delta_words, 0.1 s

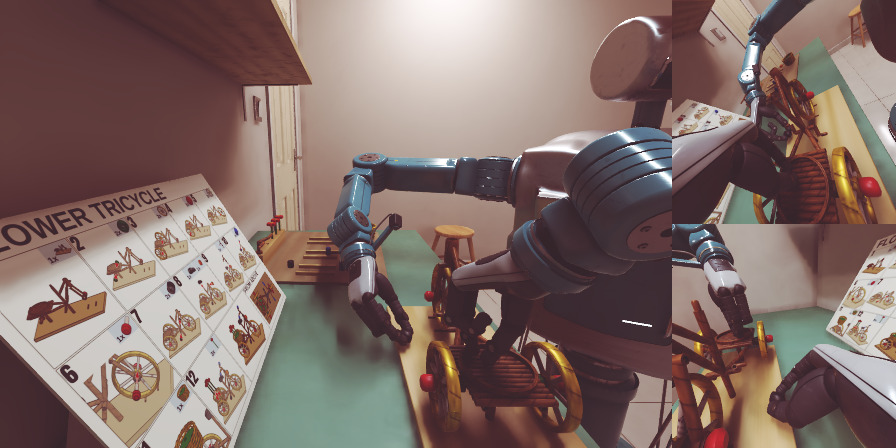R 101 290 433, 62 69 -37, -51 0 -86, 4, tips 16 33 124, 16 59 125, 6 44 68. L 162 230 309, -1 100 1, 49 1 -87, 0, tips 16 -39 124, 16 -57 125, 6 -44 74. Base. Camera 1121, 0 25 97, 100 1 0

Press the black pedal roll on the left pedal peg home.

R left 9 up 14 away 4 ccw 1 close 4t500506498i501494498m500500497 L left 1 down 17 near 1 tipright 1 open 13t500510501i498485500m500500499 B500500500
